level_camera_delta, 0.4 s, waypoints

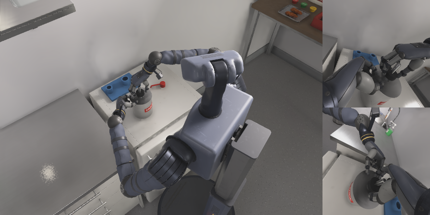R -146 1046 921, -1 100 0, -93 -1 -38, 49, tips 15 15 125, 24 79 125, 6 79 125, -10 40 62, -22 39 57. L -184 1071 887, 68 44 59, 65 2 -76, 12, tips 20 -26 124, 18 -62 123, 6 -44 72, -10 -41 64, -21 -39 58. Base. Camera 1220, -2 79 61, 100 3 0

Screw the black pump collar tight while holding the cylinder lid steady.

R497501503500405501499t500501500i500499500m500499500r500501504l500500503 L499512500497500500508t495502500i497491502m500500500r500500499l501500499 B500500500
